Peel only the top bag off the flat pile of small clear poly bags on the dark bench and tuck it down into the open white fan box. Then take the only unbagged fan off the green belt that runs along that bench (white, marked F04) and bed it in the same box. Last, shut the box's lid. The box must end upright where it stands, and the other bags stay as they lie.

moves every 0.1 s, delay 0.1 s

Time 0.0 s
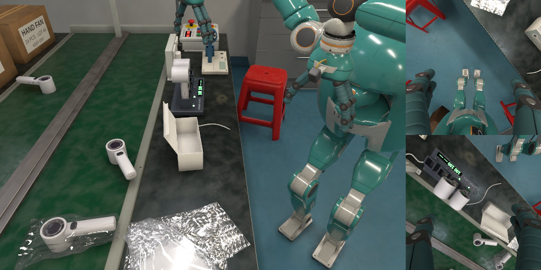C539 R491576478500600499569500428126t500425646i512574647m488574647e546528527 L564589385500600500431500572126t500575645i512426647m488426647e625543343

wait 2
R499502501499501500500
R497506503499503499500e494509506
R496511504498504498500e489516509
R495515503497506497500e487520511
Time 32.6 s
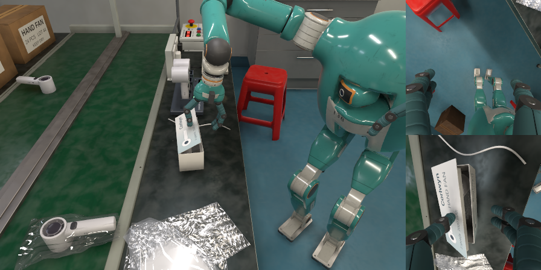C539 R500630428483598498598517511062t500460646i512538647m488539647e513555502 L602588354500600500431500572126t500575645i512426647m488426647e669548325

R503505500
hold
hold
R500501500
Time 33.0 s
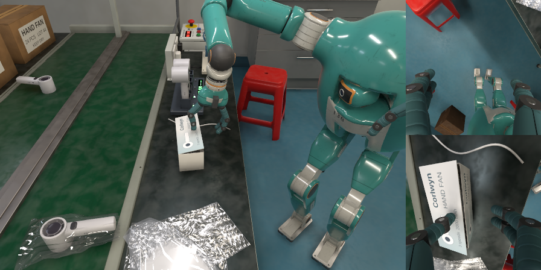C539 R502633428483599498598517511062t500460646i512539647m488539647e512556502 L602588354500600500431500572126t500575645i512426647m488426647e669548325

R500502500
R500504500
R501505500
R501505500
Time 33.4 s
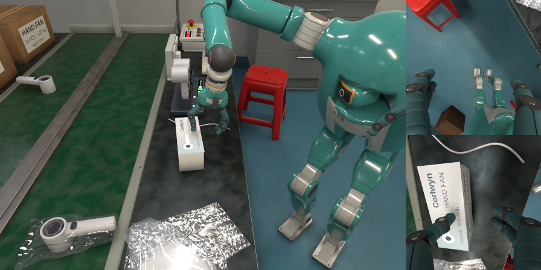C539 R502634428483599498598517511062t500460646i512539647m488539647e512556502 L602588354500600500431500572126t500575645i512426647m488426647e669548325

R501504500e500499498
R501504500e500499498
R501505500e500499498
R501506501
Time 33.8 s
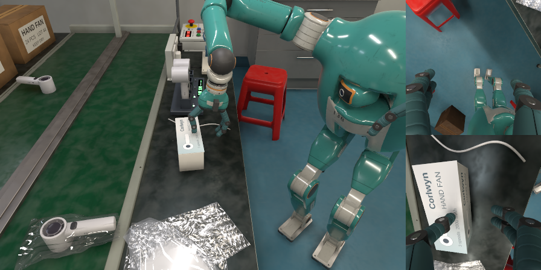C539 R502636428483598498598517511062t500460646i512539647m488539647e512556501 L602588354500600500431500572126t500575645i512426647m488426647e669548325

R501507501
R500508501
R499500500t500502500
hold
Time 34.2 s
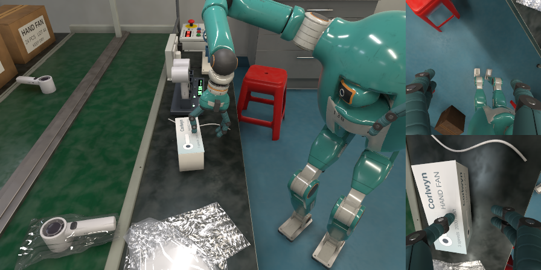C539 R503636428481598497598519511063t500458645i512539647m488539647e512556501 L602588354500600500431500572126t500575645i512426647m488426647e669548325

R499501500500500499500
hold
hold
hold
R499497500
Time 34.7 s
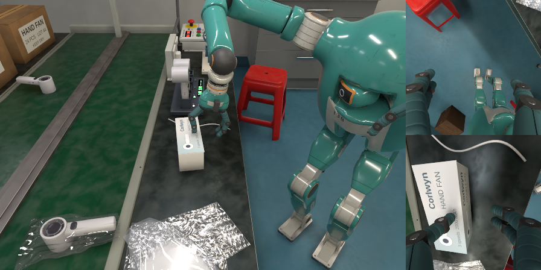C539 R502636428482598497598518511062t500460645i512539647m488539647e512556501 L602588354500600500431500572126t500575645i512426647m488426647e669548325

R499493500
R500484500500500499500
R503476500
R511470501
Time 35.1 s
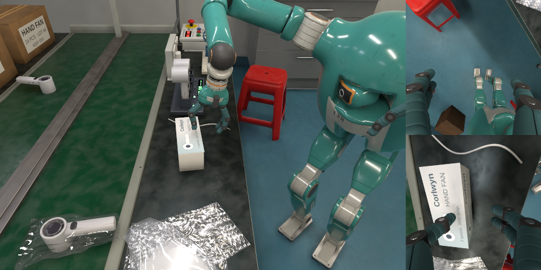C539 R503631428483599497598517511061t500460645i512539647m488539647e513555502 L601588354500600500431500572126t500575645i512426647m488426647e669548325

R519466502
R524466502
R525469503
R519477502
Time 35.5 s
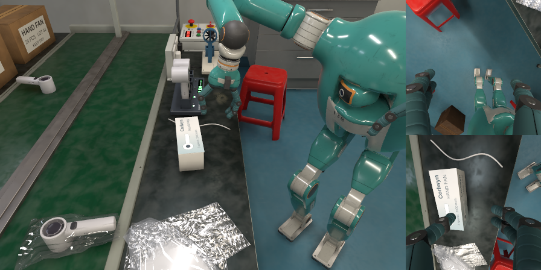C539 R511617429483598497598517512061t500460645i512539647m488539647e515552505 L602588354500600500431500572126t500575645i512426647m488426647e669548325

R511486501e503492500
R505493500
hold
hold
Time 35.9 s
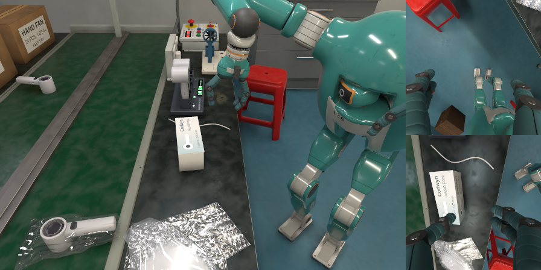C539 R516611430483598498598517512061t500460645i512539647m488539647e516548505 L602588354500600500431500572126t500575645i512426647m488426647e669548325

hold
hold
hold
hold
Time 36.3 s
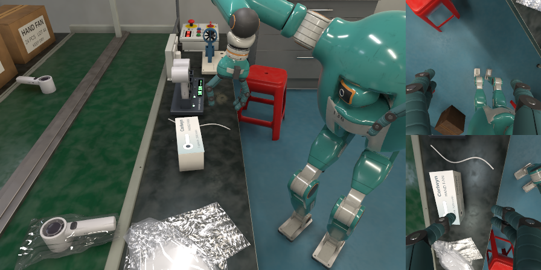C539 R516611430483599498598517512061t500460645i512539647m488539647e516548505 L602588354500600500431500572126t500575645i512426647m488426647e669548325

hold
hold
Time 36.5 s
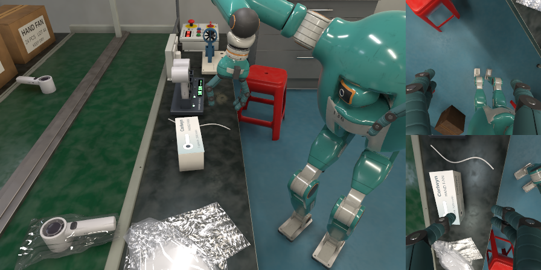C539 R516611430483599498598517512061t500460645i512539647m488539647e516548505 L602588354500600500431500572126t500575645i512426647m488426647e669548325

hold
hold
hold
hold
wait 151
done
